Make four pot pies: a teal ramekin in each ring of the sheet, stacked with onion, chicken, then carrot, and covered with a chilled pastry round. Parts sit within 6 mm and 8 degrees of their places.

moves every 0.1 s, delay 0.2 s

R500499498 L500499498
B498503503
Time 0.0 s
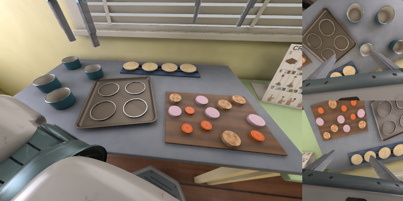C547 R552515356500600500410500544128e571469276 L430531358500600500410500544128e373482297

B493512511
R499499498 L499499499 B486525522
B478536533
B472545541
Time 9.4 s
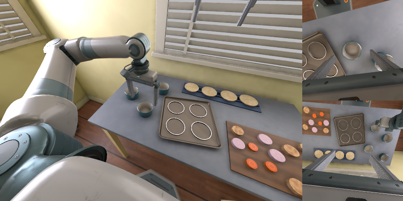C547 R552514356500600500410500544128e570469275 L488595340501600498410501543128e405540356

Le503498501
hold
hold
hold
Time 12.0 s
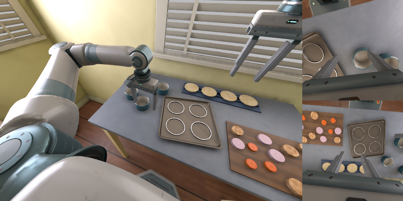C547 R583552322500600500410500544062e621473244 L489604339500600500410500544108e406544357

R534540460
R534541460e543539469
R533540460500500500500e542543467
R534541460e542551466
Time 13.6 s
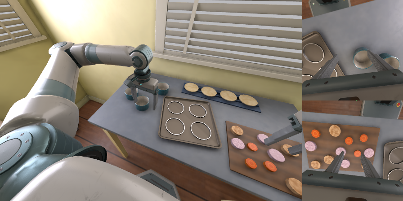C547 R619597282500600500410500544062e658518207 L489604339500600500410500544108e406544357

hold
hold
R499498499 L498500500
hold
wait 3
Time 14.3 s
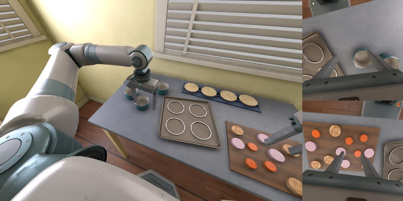C547 R619597282500600500410500544062e658518207 L488604339500600500410500544108e406544357

L498491504
L495484510
L490481522
L486487531
L487508530
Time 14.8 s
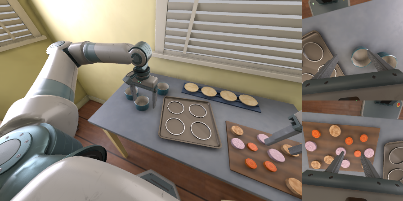C547 R619597282500600500410500544062e657518207 L487600343500600500410500544108e404542356

L490529522
L494539512
L497536505
L499526501
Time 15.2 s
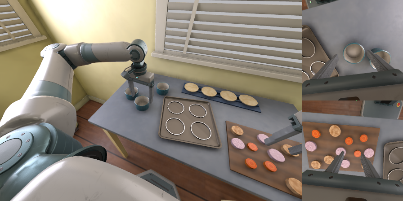C547 R619597282500600500410500544062e658518207 L483607351500600499410500544108e399547354

L499517499
L499509498
L499504499
hold
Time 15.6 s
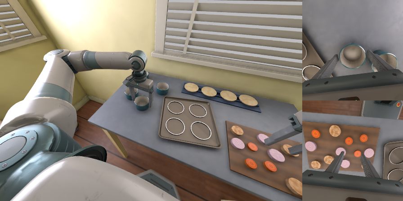C547 R619597282500600500410500544062e658518207 L483614352500600500410500544108e398550353

L500500499
L500500499500500500478
hold
hold
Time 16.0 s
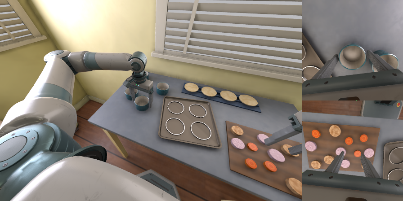C547 R619597282500600500410500544062e658518207 L483615351500600500410500544103e398551353

hold
L499498499
L499488499500500500493e501491501
L500475499
L502459499
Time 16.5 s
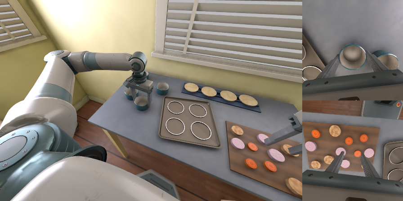C547 R619597282500600500410500544062e658518207 L483615351500600500410500544091e398550353

L505448496
L516445490
L529450483
L543468476
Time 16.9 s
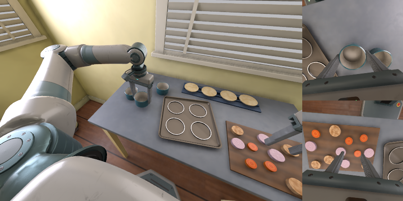C547 R619597282500600500410500544062e658518207 L484601351500600500410500544091e401542354

L553487471e561485519
L558502467
L559509466
L559511466
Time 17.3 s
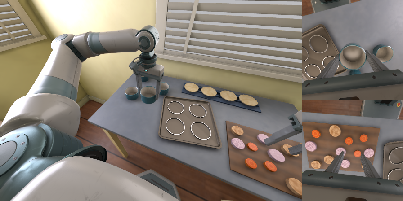C547 R619597282500600500410500544062e658518207 L499591343499600500410499544091e420536361

L559512466
L559511466
L559511466
L559511467
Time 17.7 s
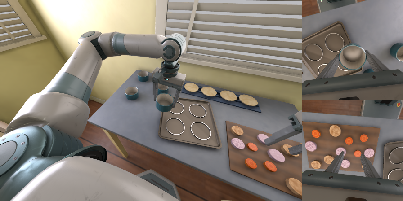C547 R619597282500600500410500544062e657518207 L520596332499600500410499544091e446536364

L558511466
L558512466e567504487
L557512467
L552511470
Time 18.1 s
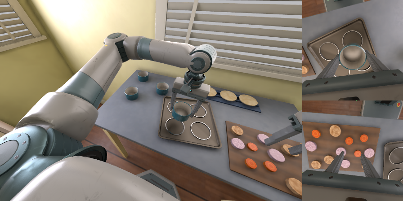C547 R619597282500600500410500544062e657518207 L541600321499600500410499544091e470538362

L544511475
L531510482
L520508488
L509505494
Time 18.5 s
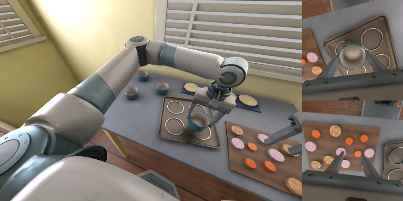C547 R619597282500600500410500544062e657518207 L558605312499600500410499544091e488540356

hold
hold
hold
hold
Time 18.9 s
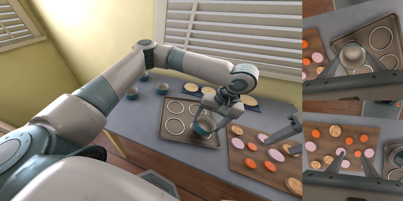C547 R619597282500600500410500544062e657518207 L562607309500600500410500544091e491541355

hold
hold
L498498500
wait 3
L498508499
L498517499
L498521499
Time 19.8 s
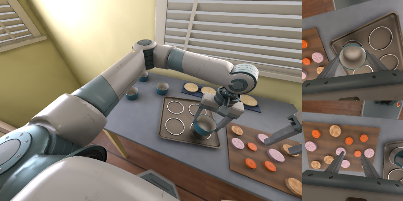C547 R619597282500600500410500544062e657518207 L562607310500600500410500544091e491541355

L499516500
L499510500
L499505499
hold
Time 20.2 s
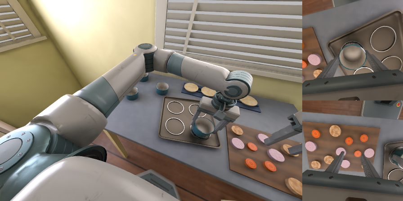C547 R619597282500600500410500544062e657518207 L562613309500600500410500544091e491545355

L499500500500500499511
L499500500
hold
hold
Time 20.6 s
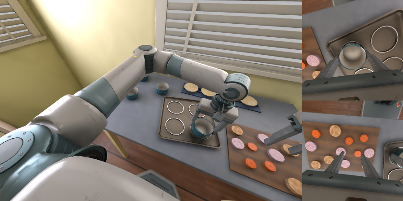C547 R619597282500600500410500544062e657518207 L562614310500600500410500544102e490546356

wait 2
L498488500
L498475500
L498458501
L496448503
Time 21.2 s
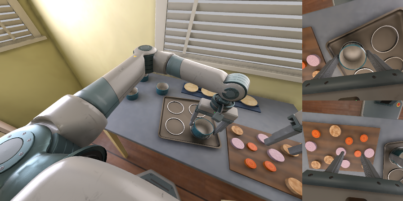C547 R619597282500600500410500544062e657518207 L562613310500600500410500544102e490544356

L490445514
L483449526500500500506
L475466541e462481512
L469485551
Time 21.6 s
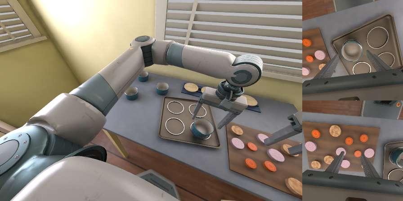C547 R619597282500600500410500544062e657518207 L561598311501600500410501544102e488536356

L465501557
L465508559
L465511559
L465511559
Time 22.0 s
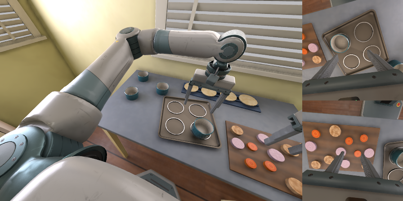C547 R619597282500600500410500544062e657518207 L550591330501600499410501544108e469533362

L464511559
L464511559
L464512559
L465511559e464509502
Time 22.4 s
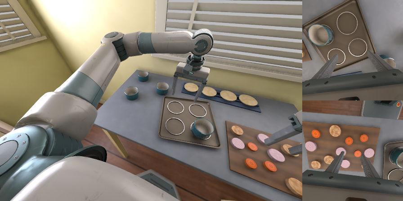C547 R619597282500600500410500544062e657518207 L540594347501600499410501544108e457537364

L465511559e469507501
L465511557e472507500
L468512552e476508499
L472512544e482506499
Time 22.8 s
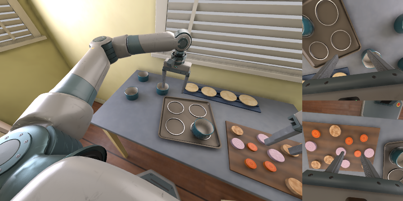C547 R619598282500600500410500544062e657518207 L527600370501600499410501544108e440542365

L480510532e491506500
L487508521
L493506510
hold
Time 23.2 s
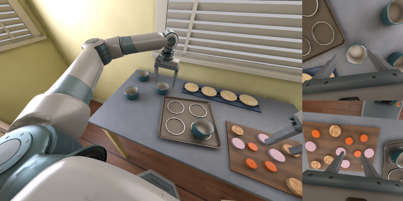C547 R619597282500600500410500544062e657518207 L518603385500600499410501544108e435544364

hold
hold
hold
hold
hold
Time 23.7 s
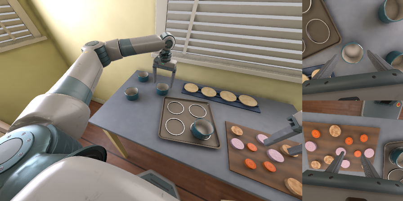C547 R619598282500600500410500544062e657518207 L517605386500600500410501544108e434545364

L500499499
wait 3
L500505500
L500512500
L500519500
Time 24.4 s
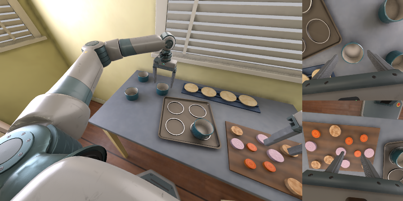C547 R619598282500600500410500544062e657518207 L517605386500600500410501544108e435545364

L499522500
L499520499
L499516499
L499510499
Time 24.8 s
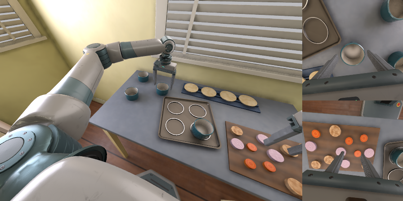C547 R619598282500600500410500544062e657518207 L517611387500600500410500544108e435548364

L499506499
L499503499
hold
hold
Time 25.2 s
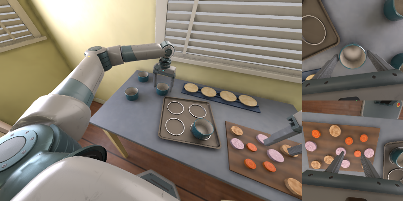C547 R619598282500600500410500544062e657518207 L517615387500600500410500544108e435550364

L499499500500500500478
hold
hold
L499499499
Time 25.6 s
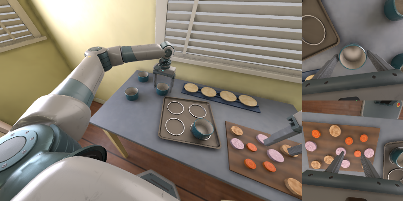C547 R619598282500600500410500544062e657518207 L517616387500600500410500544090e435551364

L499493499
L499482499500500500493
L500466498501500500504
L502451497e506475500
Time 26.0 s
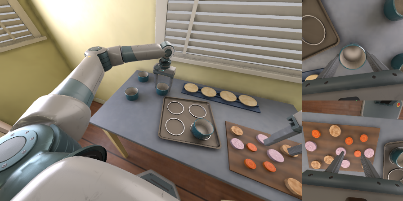C547 R619598282500600500410500544062e657518207 L517614387500600500410500544090e435550364

L509445490e513471500
L520446480e524471500
L533461469e533478500
L543483461e541489500
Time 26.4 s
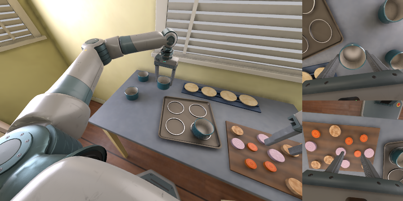C547 R619597282500600500410500544062e658518207 L520596384500600501410500544090e438540364

L548502455e547500500
L550512453499500500500e548504498
L550515453
L550516453
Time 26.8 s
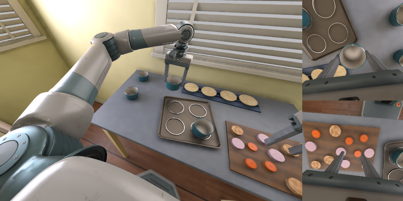C547 R619597282500600500410500544062e657518207 L536594370500600501410499544090e452537364

L550515453
L550515453
L547515457
L542515461
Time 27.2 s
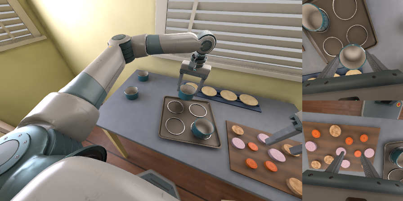C547 R619596282500600500410500544062e657518207 L554599354499600500410499544090e470539362

L532514469e535506489
L521512479
L511508488
L505504494
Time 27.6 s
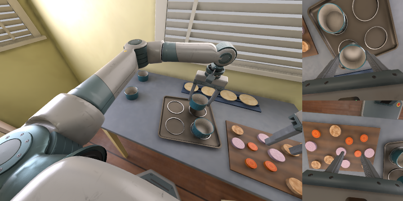C547 R619597282500600500410500544062e657518207 L566605343499600500410500544090e483542358

hold
hold
hold
L498508499
L498516499
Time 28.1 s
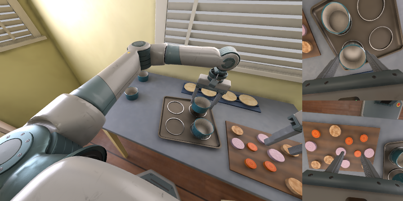C547 R619597282500600500410500544062e657518207 L568607342500600500410500544090e485543358

L498520499
L498516500
L498510500
L498505499
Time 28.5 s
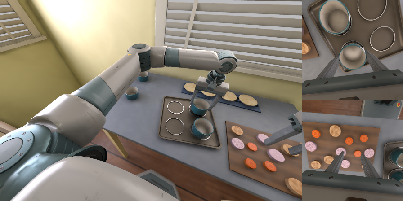C547 R619597282500600500410500544062e657518207 L568611342500600500410500544090e484546358

L499502499
L499500500500500500512
L499500500
hold
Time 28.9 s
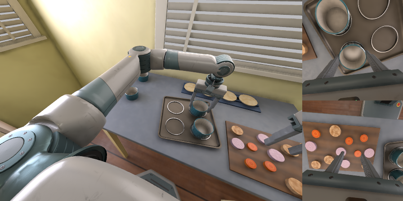C547 R619597282500600500410500544062e657518207 L568614342500600500410500544091e484548358

hold
hold
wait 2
L498488499
L498476499
